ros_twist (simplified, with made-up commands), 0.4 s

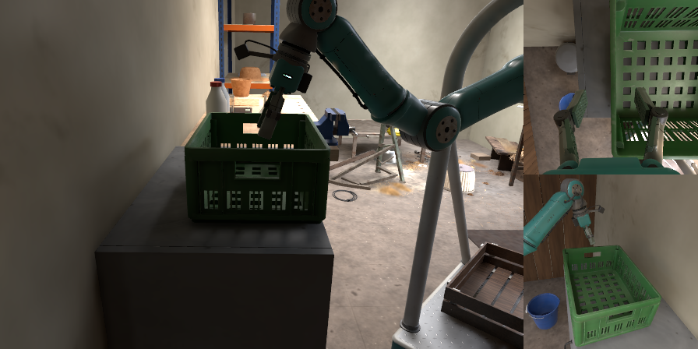R 1040 -348 214, 25 -23 -94, -69 -72 0, 67. Camera 1578 171 381, -67 -66 -33, -70 71 2

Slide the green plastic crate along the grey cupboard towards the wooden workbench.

twist: {linear: {x: -0.005, y: -0.011, z: -0.001}, angular: {x: 0.00, y: -0.01, z: -0.03}}
gripper: {position: 0.067}
